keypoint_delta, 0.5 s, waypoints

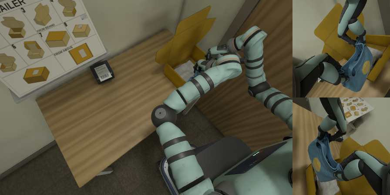R 340 610 488, 0 100 0, -94 0 35, 2, tips 14 28 105, 18 43 106, 3 42 105. L 272 608 415, 1 100 0, 45 0 -89, 3, tips 12 -25 105, 17 -40 105, 4 -41 105. Base. Camera 897, 3 91 42, 100 -3 0

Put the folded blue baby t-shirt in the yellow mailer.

R499502504496499500505499497t501524491i498485494m501494497 L499501504499500503503500494t503475491i499513494m501506497 B602509388
